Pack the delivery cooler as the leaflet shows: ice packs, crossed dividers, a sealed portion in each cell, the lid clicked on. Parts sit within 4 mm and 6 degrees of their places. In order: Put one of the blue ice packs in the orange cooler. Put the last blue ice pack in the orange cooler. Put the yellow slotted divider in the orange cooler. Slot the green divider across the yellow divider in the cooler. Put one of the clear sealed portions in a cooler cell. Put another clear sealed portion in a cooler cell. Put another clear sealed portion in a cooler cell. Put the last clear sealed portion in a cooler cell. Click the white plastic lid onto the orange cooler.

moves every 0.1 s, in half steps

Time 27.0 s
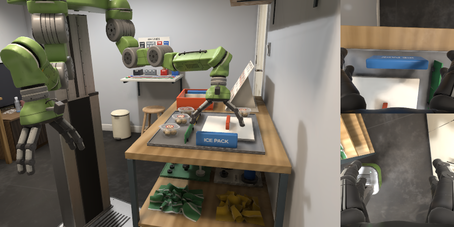C516 R424573394516598492453500412126t518426647i518574647m482574647r482426647e395532472 L542583471492595470403500524126t518593634i518407634m482408635r482593634e488521540

L497538503
L499540503
L499536503
L500526504
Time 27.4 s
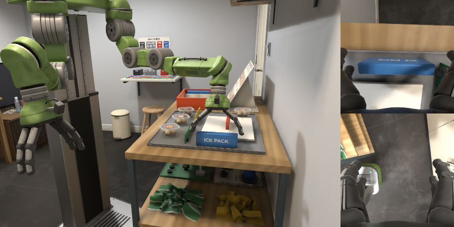C516 R424573394516598492453500412126t518426647i518574647m482574647r482426647e395532471 L542592471492595470403499524126t518593634i518407634m482408635r482593634e488524540

L497512503
L497504503
L499498503
hold
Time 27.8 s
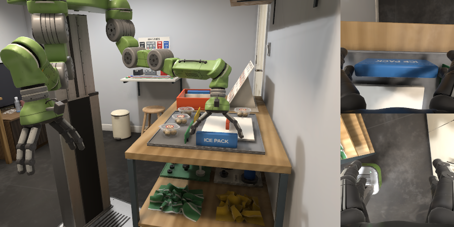C516 R424573394516598492453500412126t518426647i518574647m482574647r482426647e395532472 L542594471492595470403500524126t518593634i518407634m482408635r482593634e488525540

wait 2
Lt500495504i500506504m500505504r500494504
Lt500489508i500512508m500511508r500488508
Lt500489508i500512508m500511508r500488508
Lt500489507i500511507m500502501r500495503
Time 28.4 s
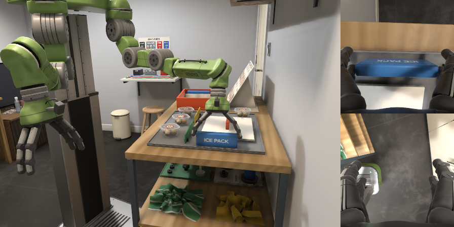C516 R424573394516598492453500412126t518426647i518574647m482574647r482426647e395532471 L542593471492595470403500524126t518586639i518414639m482412638r482588638e488525540

Lt500490506i500510506m500499498r500502498
Lt500492504i500510504r500502498
Lt500493503i500510503
Lt500495501i500508502m500499500
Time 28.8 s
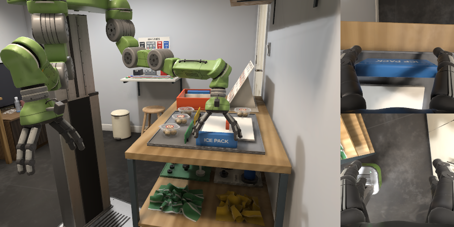C516 R424573394516598492453500412126t518426647i518574647m482574647r482426647e395532471 L542594471492595470403500524126t518573646i518428646m482411636r482590636e488525540

Lt500496500m500498499
Lt500497500i500502500
Lt500499500
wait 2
Lt500499500
hold
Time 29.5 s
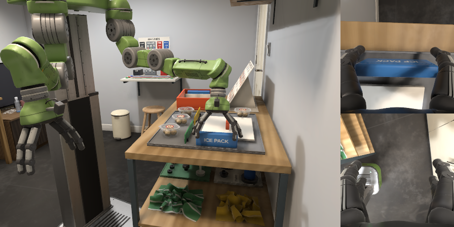C516 R424573394516598492453500412126t518426647i518574647m482574647r482426647e395532471 L542593471492595470403500524121t518569647i518432647m482409636r482590636e488525540

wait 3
Lt500505499i500505501m500504502r500497502
Lt500498501i500521503m500517508r500483508
Lt500506499i500499500m500505503r500496503
Lt500499500m500497499r500502499
Lt500500501i500505500m500507504r500492504
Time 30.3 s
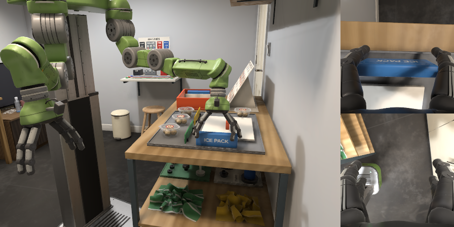C516 R424573394516598492453500412126t518426647i518574647m482574647r482426647e395532471 L542593471492595470403500524118t518572646i518437648m482412637r482588638e488525540

Lt500487503i500531500m500526510r500473510
Lt500474504i500551495m500544512r500454512
Lt500473503i500545493m500547511r500451511
Li500527494m500547511
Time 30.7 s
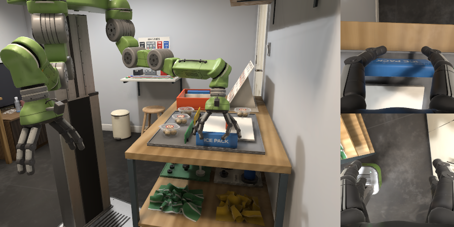C516 R424573394516598492453500412126t518426647i518574647m482574647r482426647e395532471 L542593471492595470403500524064t518553650i518473647m482414638r482586638e488524540

Lt500497501i500503501m500540511r500458511
Lt500531495i500445504m500517508r500481509
Lt500526496m500524510r500477510
Lt500518495i500455499m500528511r500473511
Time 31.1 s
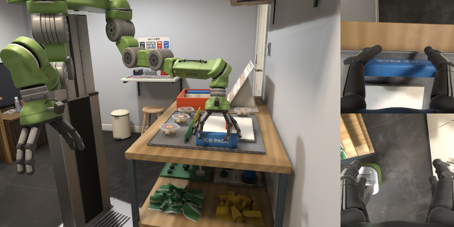C516 R424573394516598492453500412126t518426647i518574647m482574647r482426647e395532471 L542593471492595470403500524099t518565649i518450651m482414638r482586639e488524540

Lm500532512r500468511
Lm500536512r500464511
Lm500540512r500460512
Lm500543512r500456512
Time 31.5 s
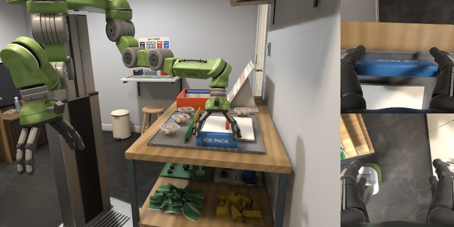C516 R424573394516598492453500412126t518426647i518574647m482574647r482426647e395532471 L542593471492595470403500524119t518568646i518433647m482414639r482586639e488524540

Lm500547512r500453512
Lm500551512r500449512
Lm500554511r500445511
L497490503m500558511r500441511
L497472503m500560510r500439510
L500446500m500561510
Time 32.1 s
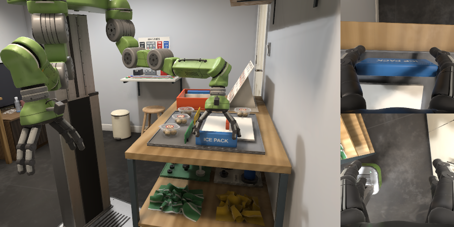C516 R424573394516598492453500412126t518426647i518574647m482574647r482426647e395532471 L542591471492595470403500524119t518568646i518433647m482415639r482586639e488524540

L499426503e500474500
L498424505e502474499
L498434505
L499456503
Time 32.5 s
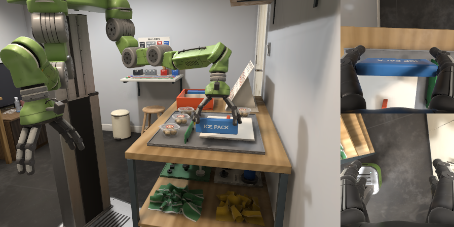C516 R424573394516598492453500412126t518426647i518574647m482574647r482426647e394531472 L542577471493595470403500524119t518568646i518433647m482415639r482586639e488519541

L499480503
hold
hold
hold
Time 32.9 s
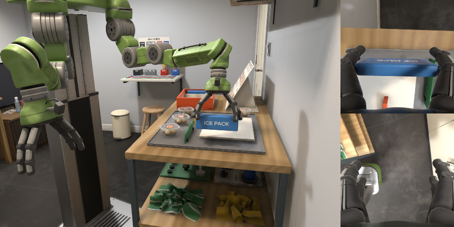C516 R424573394516598492453500412126t518426647i518574647m482574647r482426647e395531472 L542575471492595470403500524119t518568646i518433647m482415639r482586639e488518540

hold
B500500502
B497499513
B493497531
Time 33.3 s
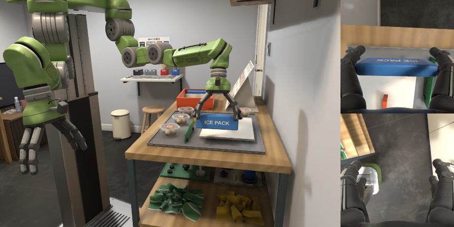C516 R426573394516598492454500411126t518426647i518574647m482574647r482426647e395531472 L543575473493595470403500523119t518568646i518433647m482415639r482586639e488518542

B489494548
B486493559
B485493563
B486493561
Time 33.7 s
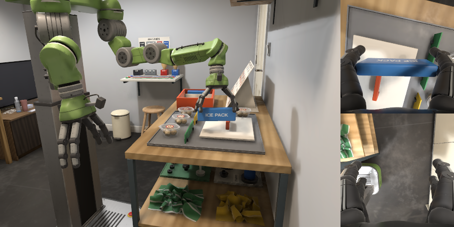C516 R447573403517598495471500404126t518426647i518574647m482574647r482426647e402531473 L547575502498595469400500505119t518568646i518433647m482415639r482586639e482518557

B488494550
B492496535
B497498516
hold
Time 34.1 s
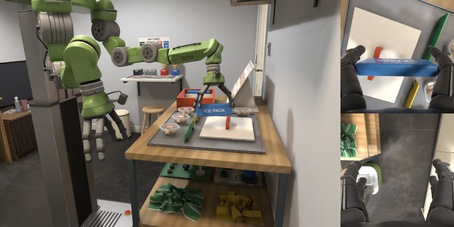C516 R456573408517598496479500402126t518426647i518574647m482574647r482426647e407531474 L548575515501595469400500497119t518568646i518433647m482415639r482586639e477518566

hold
hold
hold
hold
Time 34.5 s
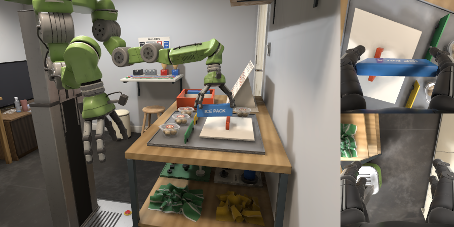C516 R456573408517598496479500402126t518426647i518574647m482574647r482426647e406531474 L548575514501595469400500497119t518568646i518433647m482415639r482586639e477518566

L497498503
hold
hold
hold
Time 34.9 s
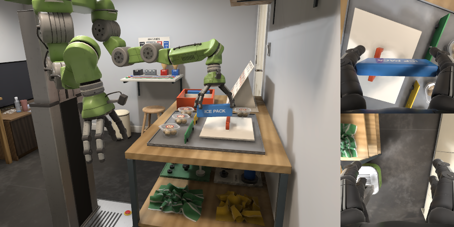C516 R456573408517598496479500402126t518426647i518574647m482574647r482426647e406531474 L548575514501595469400500497119t518568646i518433647m482415639r482586639e477518566

L494494525500512500500e502506512
Re501500497 L491490552500528500500e506514523
L491488580500546500500e512506534
L492486595500562500500e518492538
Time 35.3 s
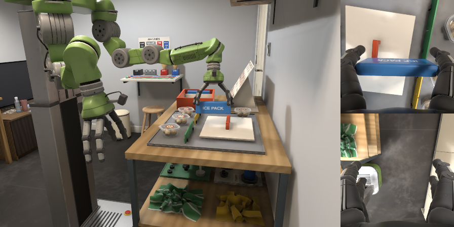C516 R456573408517598496479500402126t518426647i518574647m482574647r482426647e406531474 L547574525494595470402500521119t518567646i518433647m482415639r482586639e478520570

L492486599500570500500e524482536
L491490597501572502500e528480530
L491490591501574502500e529476526
L491490584503574501500e527478522
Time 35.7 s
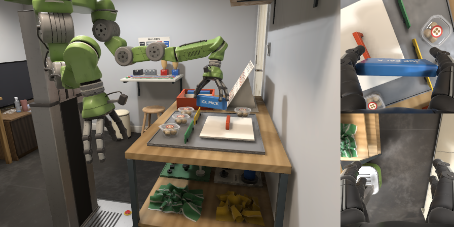C516 R456573408517598496479500402126t518426647i518574647m482574647r482426647e406531474 L545572545480595476425500567119t518567646i518433647m482415639r482586639e482517577

L491490580503574501500e523480517
L490490578500574500500e521484516
L490492578500574500500
L490494576502574499500
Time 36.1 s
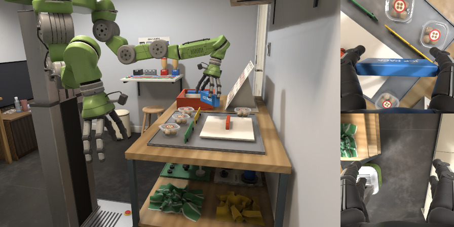C516 R456573408517598496479500402126t518426647i518574647m482574647r482426647e406531474 L544571561471595490470501595119t518567646i518433647m482415639r482586639e486514581

L491494574503574501500
L490494572503574501500
L490496572502574499500
L488498571502572499500
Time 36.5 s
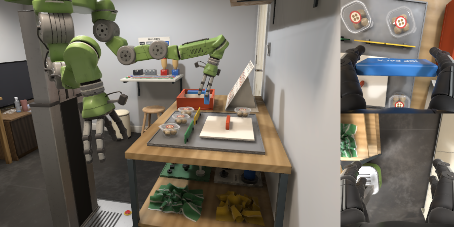C516 R456573408517598496479500402126t518426647i518574647m482574647r482426647e406531474 L543570576470595507523500597119t518567646i518433647m482415639r482586639e485515584

L488496572500572500500
L488498572500572500500
L489498574502572499500
L488500577502574499500
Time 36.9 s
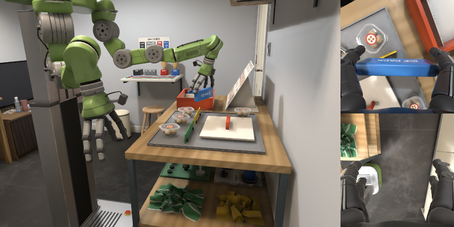C516 R456573408517598496479500402126t518426647i518574647m482574647r482426647e406531474 L541570592478595521569500572119t518567646i518433647m482415639r482586639e479520587

L487500580502574499500
L487502580501572502500
Re502498499 L487504586501572502500e464556528
L486506590500572500500
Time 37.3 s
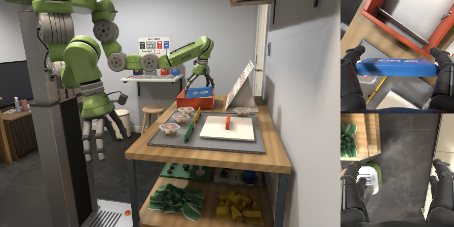C516 R456573408517598496479500402126t518426647i518574647m482574647r482426647e406531474 L539571609491595529596500528119t518567646i518433647m482415639r482586639e471531592

L486506595502572499500e457550535
L486504595502566499500
L489504581502554499500
L490504559500536500500
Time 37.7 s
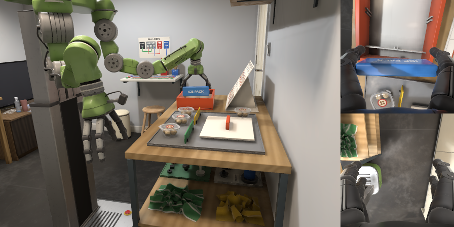C516 R456573408517598496479500402126t518426647i518574647m482574647r482426647e406530474 L537573627505595530599500485119t518567646i518433647m482415639r482586639e464541600

L495500532500518500500
hold
L497498499502502499500
hold
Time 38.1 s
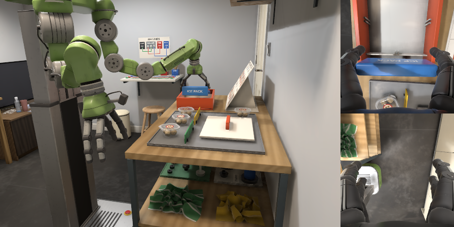C516 R456573408517598496479500402126t518426647i518574647m482574647r482426647e406531474 L537573630506595530598500480119t518567646i518433647m482415639r482586639e463543601

L497498499500500500500
hold
hold
hold
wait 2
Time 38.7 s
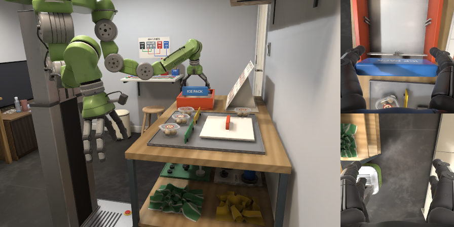C516 R456573408517598496479500402126t518426647i518574647m482574647r482426647e406531474 L537573630506595530598500480119t518567646i518433647m482415639r482586639e463544601

L497510499
L495526498502500499500
L496542500
L496552500
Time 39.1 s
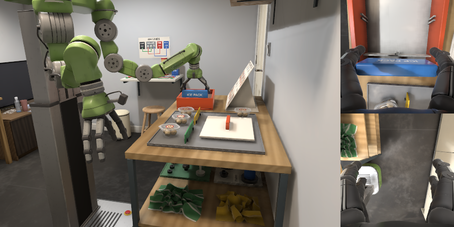C516 R456573408517598496479500402126t518426647i518574647m482574647r482426647e406531474 L537580630506595531598500480119t518567646i518433647m482415639r482586639e461546601

L498554501
L497552499
L498540501
L496528501
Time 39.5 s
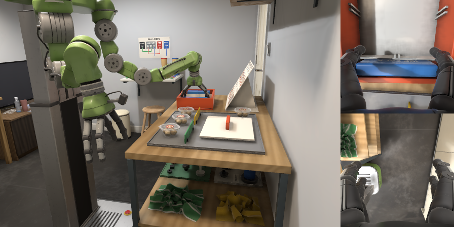C516 R456573408517598496479500402126t518426647i518574647m482574647r482426647e406531474 L537590630506595531598500480119t518567646i518433647m482415639r482586639e459551600

L498514501
L497502499
hold
hold
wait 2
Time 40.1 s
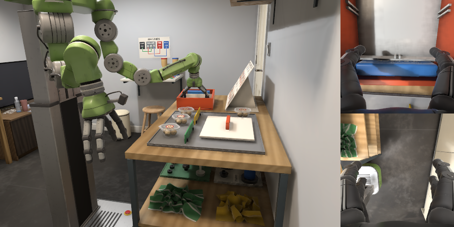C516 R456573408517598496479500402126t518426647i518574647m482574647r482426647e406531474 L537592630506595531598500480119t518567646i518433647m482415639r482586639e459552600

Lm500501501r500499501
Lm500490494r500510494
Lm500488492r500512492
Lr500511493
Lm500497499r500502499
Lm500500501r500499502
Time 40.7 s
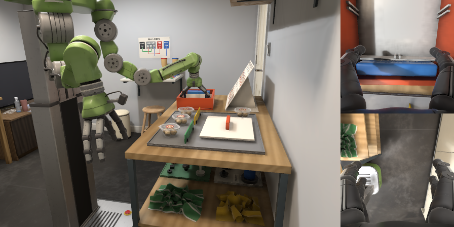C516 R456573408517598496479500402126t518426647i518574647m482574647r482426647e406531474 L537591630506595531598500480119t518568646i518433647m482409636r482593636e459552600

Lm500503503r500496503
Lm500504504r500494505
L498500501m500504503r500496503
Lm500501501r500499501
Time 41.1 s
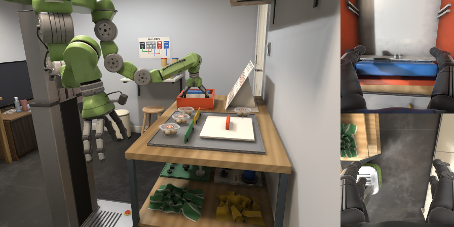C516 R456573408517598496479500402126t518426647i518574647m482574647r482426647e406531474 L537591630506595531598500480119t518568646i518433647m482411639r482589639e459552600

Lr500501499
Lm500499499
L498496501m500499498r500501498
L498476501r500500499
L498456501m500499500r500500501
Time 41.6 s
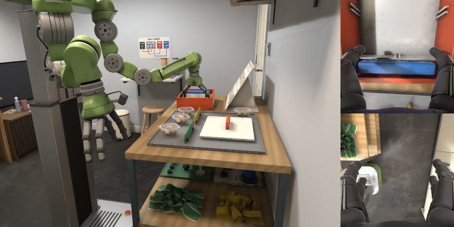C516 R456573408517598496479500402126t518426647i518574647m482574647r482426647e406531474 L537588630506595531598500480119t518567646i518433647m482410638r482590638e459551600

L498464501m500500501r500500501
hold
hold
L498472501
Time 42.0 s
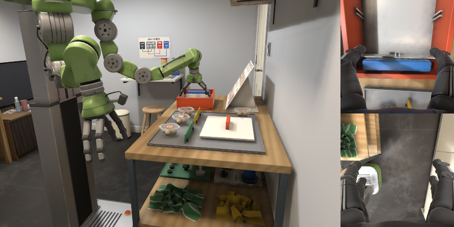C516 R456573408517598496479500402126t518426647i518574647m482574647r482426647e406531474 L536585629506595531598500480119t518568646i518433647m482410639r482590639e460549600

L498450501
L498458501
L498484501
L498496501
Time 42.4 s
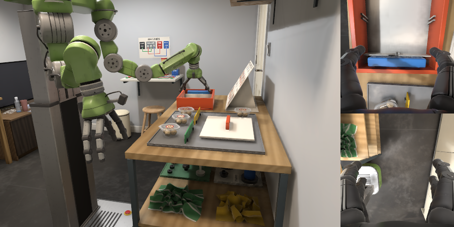C516 R456573408517598496479500402126t518426647i518574647m482574647r482426647e406531474 L537578630506595531598500480119t518567646i518433647m482411639r482590639e461546601

hold
hold
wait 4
L496498484500486500500t500506500i500505500m500516508r500484508
L496496467498472501500t500501500i500511500m500521508r500479508
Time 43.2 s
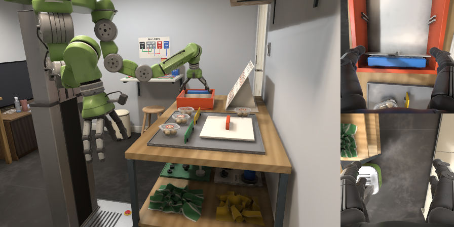C516 R456573408517598496479500402126t518426647i518574647m482574647r482426647e406531474 L536578629506595531598500481119t518568646i518433647m482411639r482589639e461546600

L497494450497454499500t500498500i500511500m500521507r500480507
L496492444496442500500i500511500m500513502r500488502
L498492441496432500500i500511500m500510500r500490500
L498494441496428500500t500498500i500511500m500511500r500488500
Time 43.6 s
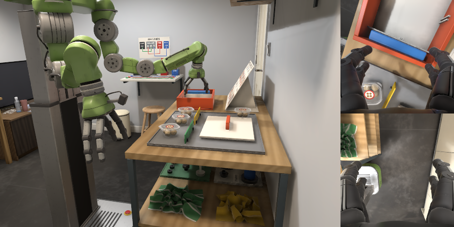C516 R456573408517598496479500402126t518426647i518574647m482574647r482426647e406531474 L536577617494596529597500523103t518567647i518448647m482435647r482566647e465537596

L495496444495426498500t500493500i500511500m500512500r500488500
L494496449495426498500t500490500i500512500m500512500r500488500
L495496453495426498500t500489500i500512500m500512500r500488500
L496498455497426497500t500490500i500512500m500512500r500488500
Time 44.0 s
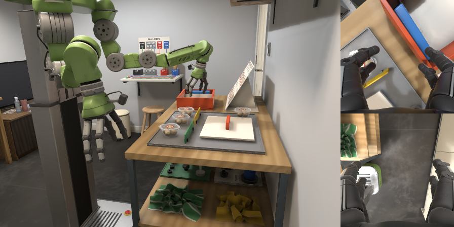C516 R456573408517598496479500402126t518426647i518574647m482574647r482426647e406531474 L535577606482596520573500569080t518557647i518461647m482450647r482551647e469526594

L496498455497426497500t500490500i500512500m500512500r500488500
L496498455497428497500t500490500i500512500m500512500r500488500e509474497
L495500453496428495500t500490500i500513500m500512500r500488500e505494496
L494502455498428494500t500490500i500513500m500512500r500488500e499504496
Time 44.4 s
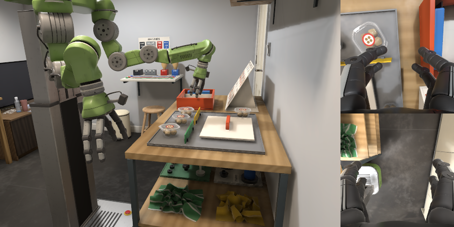C516 R456573408517598496479500402126t518426647i518574647m482574647r482426647e406531474 L534577597478597509534500594057t518546647i518473647m482462647r482539647e471520593

L494502455499426496500t500490500i500506500m500512500r500488500e496504495
L494504455499426496500t500488500i500506500m500512500r500488500e492508495
L494504455500426496500t500488500m500512500r500488500e487508494
L494504453500428496500t500488500m500511500r500488500e485510493
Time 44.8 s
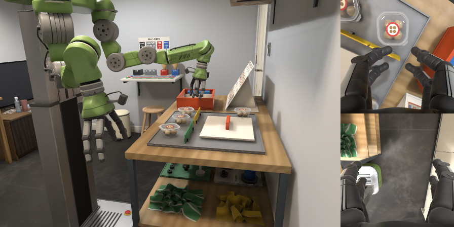C516 R456573408517598496479500402126t518426647i518574647m482574647r482426647e406531474 L534578585480598496475499597031t518531647i518484647m482477647r482523647e469522592

L495506451500428496500t500487500m500506500r500495500e481514490
L493510451500426496500m500502500r500498500e479514489
L494510449501426497500t500493498i500511496m500512496r500488496e476510487
L493510445501428497500t500498500i500500499m500502500r500498500e477508485
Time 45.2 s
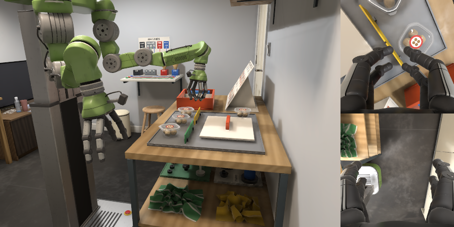C516 R456573408517598496479500402126t518426647i518574647m482574647r482426647e406531474 L533579576487598489434500575018t518519647i518485647m482483647r482517647e464524590

L494512443503432497500t500496498i500505498m500505498r500495498
L492514443503436497500t500489496i500511495m500511495r500489495
L494512453502450499500t500500501i500497501m500498501r500502501
L495508463500464500500t500498500i500503499m500504499r500496499
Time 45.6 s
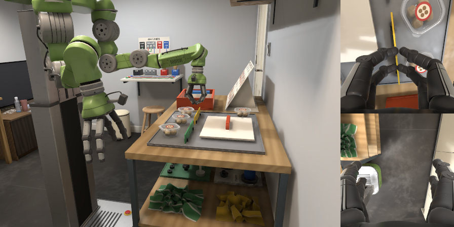C516 R456573408517598496479500402126t518426647i518574647m482574647r482426647e406530474 L532582564495599487407500536001t518511644i518494643m482493643r482507643e459525586

L497504480499480498500t500505503i500490504m500492504r500508504
L498500494t500502501m500494502r500505502
Lr500506502
hold
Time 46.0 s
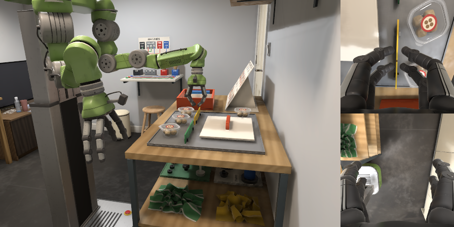C516 R456573408517598496479500402126t518426647i518574647m482574647r482426647e406530474 L532583560497599486403500524012t518515646i518487646m482487646r482513646e459526585

Li500499500
hold
L498508501
L498524501
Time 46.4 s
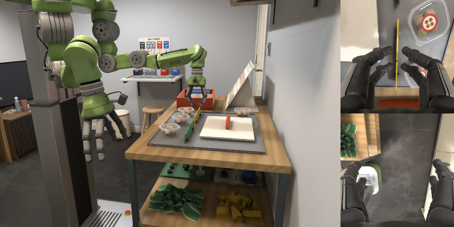C516 R456573408517598496479500402126t518426647i518574647m482574647r482426647e406530474 L532584560497599486403500524014t518515647i518485647m482485647r482515647e459526585

L498540501500502500500
L499552503
L498550501
L499542503
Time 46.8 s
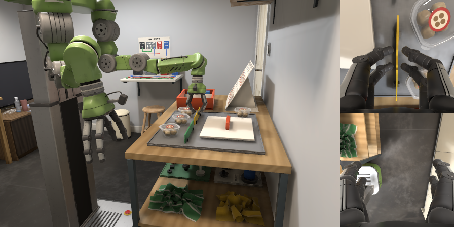C516 R456573408517598496479500402126t518426647i518574647m482574647r482426647e406530474 L532594560496599486403500525014t518515647i518485647m482485647r482515647e459530585

L498526501
hold
L496500501
hold
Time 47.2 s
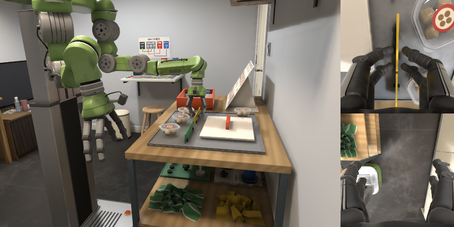C516 R456573408517598496479500402126t518426647i518574647m482574647r482426647e406530474 L532597560496599486403500525014t518515647i518485647m482485647r482515647e459532585

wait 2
Lt500497500i500503500m500503500r500497500
Lt500495500i500505500m500505500r500495500
Lt500495500i500505500m500505500r500495500
Lt500495500i500505500m500506500r500495500
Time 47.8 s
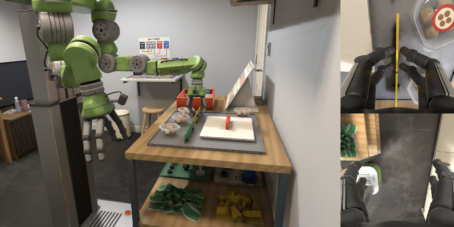C516 R456573408517598496479500402126t518426647i518574647m482574647r482426647e406530474 L532597560497599486403500525006t518511647i518489647m482489647r482511647e459532585

Lt500495500i500505500m500506500r500495500
Lt500495500i500505500m500506500r500495500
Lt500499499i500502499m500503499r500498499
Lt500489494i500517491m500518490r500483491
